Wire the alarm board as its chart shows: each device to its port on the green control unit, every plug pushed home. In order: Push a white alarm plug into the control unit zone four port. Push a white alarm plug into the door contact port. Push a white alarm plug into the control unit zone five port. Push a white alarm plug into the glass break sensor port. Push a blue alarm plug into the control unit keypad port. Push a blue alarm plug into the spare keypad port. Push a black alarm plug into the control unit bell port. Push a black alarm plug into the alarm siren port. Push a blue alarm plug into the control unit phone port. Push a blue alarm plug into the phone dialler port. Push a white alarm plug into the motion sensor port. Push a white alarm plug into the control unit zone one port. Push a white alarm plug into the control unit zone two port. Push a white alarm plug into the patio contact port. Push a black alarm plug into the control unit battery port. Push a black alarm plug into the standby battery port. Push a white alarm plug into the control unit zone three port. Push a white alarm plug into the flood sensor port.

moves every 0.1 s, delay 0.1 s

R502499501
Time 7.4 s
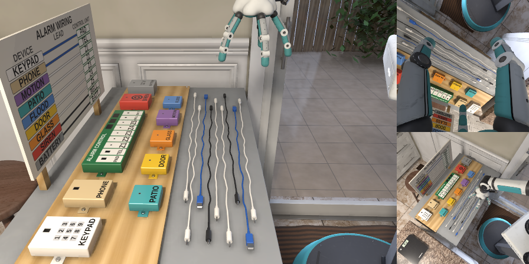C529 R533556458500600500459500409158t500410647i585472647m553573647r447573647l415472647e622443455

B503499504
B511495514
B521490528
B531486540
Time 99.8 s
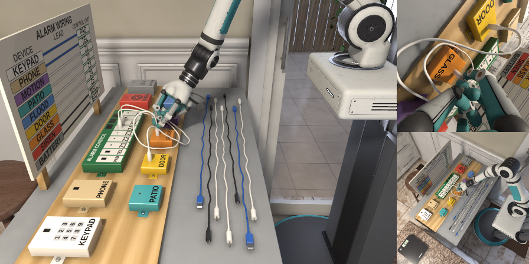C529 R468615473442574465418449526020t500532588i513495646m499492626r492511647l517505605e552479487

R520469522502497500500
R518460528504492500500
R516462531507489498500
R515470532509488496500
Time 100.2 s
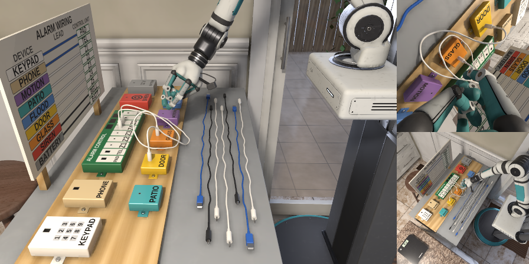C529 R476602483445576465417448518020t500532589i513495646m499492626r492511647l517505605e564471490

R514478533511489494500
R515485534512489493500
R515492534514489491500
R515496534517489490500
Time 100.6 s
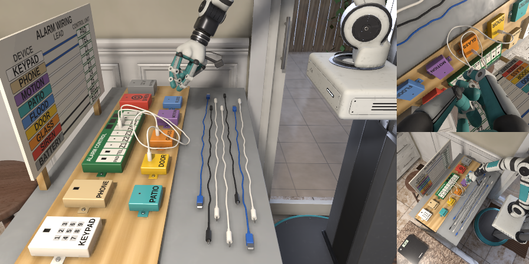C529 R484593500460587472410456492020t500532588i513495646m499492626r492511647l517505605e575465493

R515498533519489489500
R515498532520489488500
R514498532521489488500
R515500532522489489500m491493486
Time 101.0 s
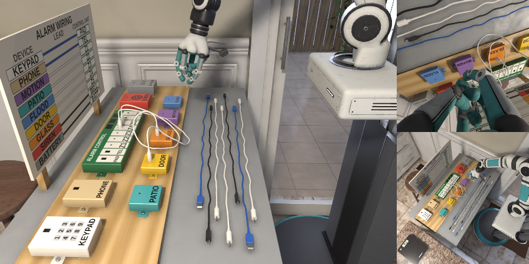C529 R490593513476597490408474470020t500532589i513495646m499492626r492511647l517505605e576464492

R515502531523489489500
R515504531524489489500
R514509531525489489500
R514515530524488489500
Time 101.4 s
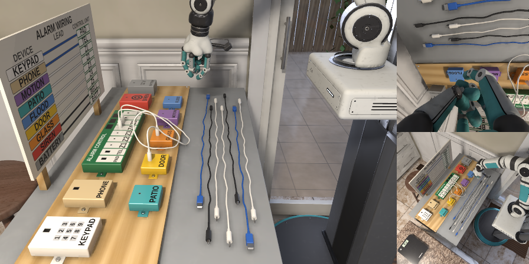C529 R498596529493597525414507449020t500532588i513495646m499492626r492511647l517505605e573465491

R513523528523487489500
R513530527522486489500
R513537527520485489500
R513541526517486490500
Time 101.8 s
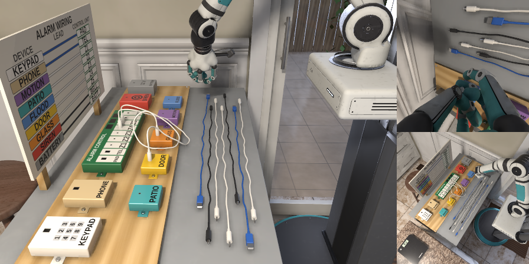C529 R503606541499587550428534440020t500532589i513495646m499492626r492511647l517505605e565470492

R511538523511491493500
R509530518505497495500
R506518511
R504508505
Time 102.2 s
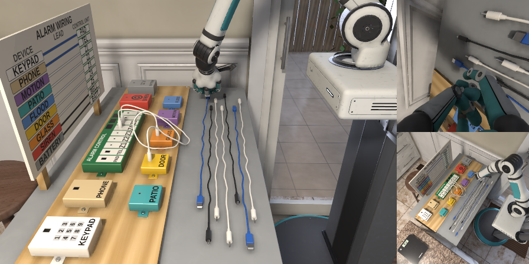C529 R507621550502579561438549439020t500532588i513495646m499492626r492511647l517505605e553481497

R502502502
hold
hold
R500502503500501500500
R501506507
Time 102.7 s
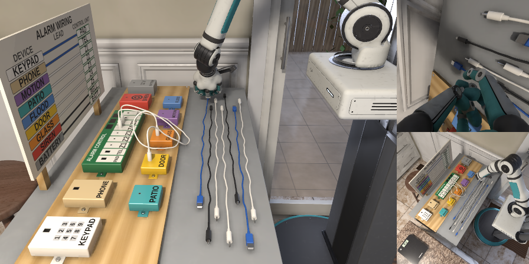C529 R507622551502579561438549439020t500532589i513495646m499492626r492511647l517505605e551483498

R501509511500501500500
R501511513
R501510512500501500500
R501508509
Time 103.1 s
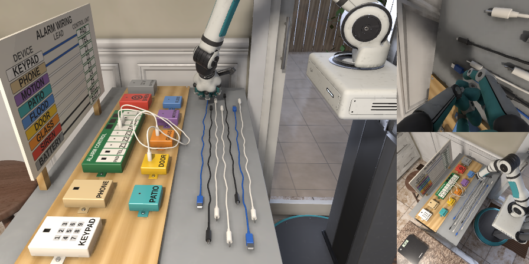C529 R507626556504579561437550440020t500532588i513495646m499492626r492511647l517505605e548487502

R501506506
R502506504
R503506502
R503504500
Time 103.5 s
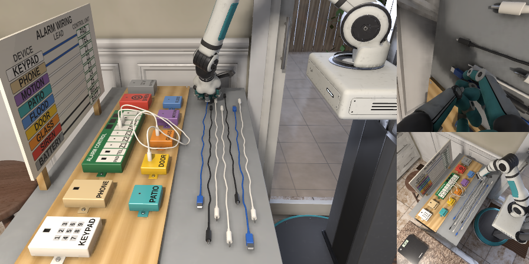C529 R508629559504579561437550440020t500532588i513495646m499492626r492511647l517505605e547489504

R502503500i502501501
R502502500i505502502
Ri509503504
Ri513504505r500501501
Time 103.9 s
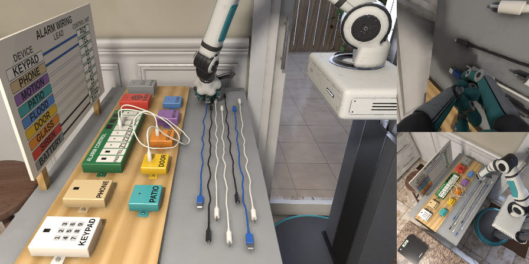C529 R508630559504579561437550440020t500532589i510495645m499492626r492511646l517505605e547489504

Ri515505506m490493486
R503499500i517506505
R504497500
R506498500i513503503
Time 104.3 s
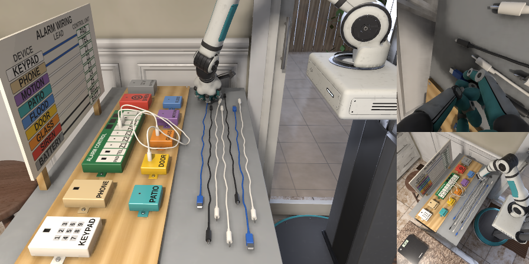C529 R508630559504579561437550440020t500532588i515497648m498492626r492512647l517505605e548488504

R507500499i509500502
R506504499i505497501
R503506500i500494500r500500499
Ri498492500
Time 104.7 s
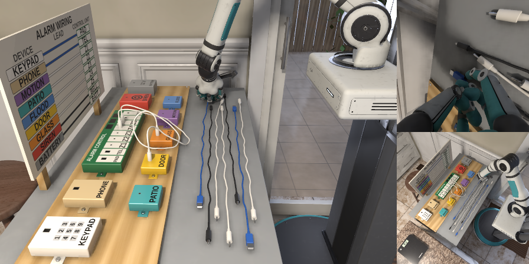C529 R510629558504579561437550440020t500532589i517498647m498492626r491512647l517505605e548488504

Ri498493502r501500499
Ri497497502
Ri498503501r501503502
Ri492508498r505497500
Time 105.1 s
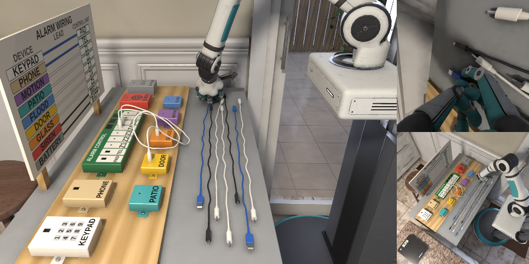C529 R510631559504579561437550440019t500531588i513489648m498492626r492510645l517505605e547489504

Ri485510490r511487489
R501501500i486512490
Ri486510488
Ri487512488
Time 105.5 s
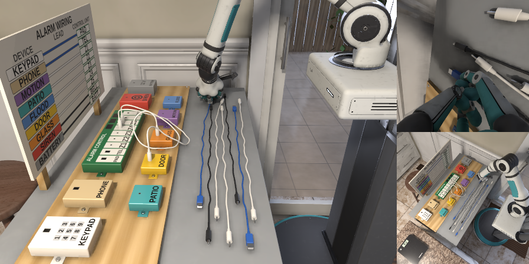C529 R510631559504579561437550440015t500532589i506496645m498492626r496504642l517505605e547489504

Ri487514488
Ri488514488
Ri488514488
hold
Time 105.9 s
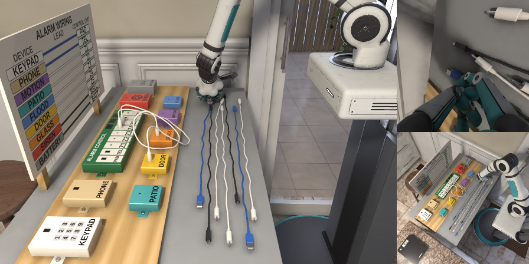C529 R510631559504579561437550440016t500532588i504499643m498492626r495506643l517505605e547489504

hold
R501487496501499501500
R500473490501499502500
R495459482501500503500
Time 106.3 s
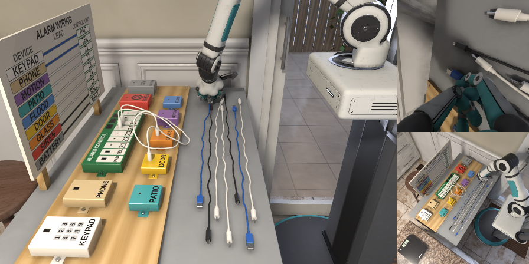C529 R510629558503579562437550440017t500532589i505502643m498492626r494507643l517505605e548487503

R489450476500502504500
R485447473499503504500
R482448472497504504500
R480450471495505505500
